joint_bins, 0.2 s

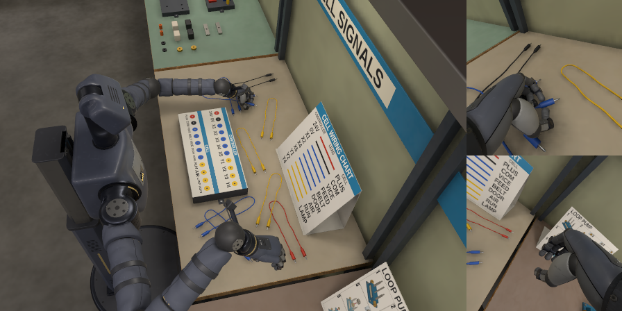R joints 88 86 -60 116 -96 84 -150, 459 -400 293, 0 0 -100, 100 0 0, 24, tips 15 28 125, 21 66 125, 4 66 125, -12 67 122, -28 69 109. L joints 26 55 -28 84 30 -55 84, 623 481 -3, 37 -26 -89, -57 -82 0, 6, tips 18 -32 106, 18 -62 108, 6 -43 75, -10 -40 66, -21 -39 59. Torso joints 682. Base. Camera 271 -856 1385, 12 60 -79, 98 -19 1

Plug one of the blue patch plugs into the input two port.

128 128 128 128 128 128 128 62 128 128 128 128 128 128 128 128 128 128 128 128 128 128 128 128 128 128 128 128 128 128 7 128 128 128 128 131 128 128 128 128 128 128 128 128 128 128 128 128 128 128
